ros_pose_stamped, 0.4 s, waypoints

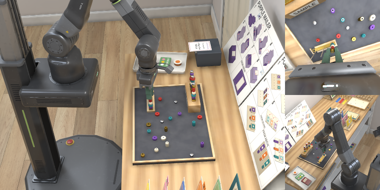R 426 -137 89, 0 0 -100, -17 -99 0, 14. Camera 597 -1517 1244, -11 76 -64, 99 9 -6
pose: {position: {x: 0.4262, y: -0.1375, z: 0.0892}, orientation: {x: -0.996, y: 0.085, z: 0.001, w: 0.000}}
gripper: {position: 0.0145}

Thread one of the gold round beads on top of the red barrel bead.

pose: {position: {x: 0.4262, y: -0.1372, z: 0.0892}, orientation: {x: -0.996, y: 0.085, z: 0.000, w: 0.000}}
gripper: {position: 0.0295}
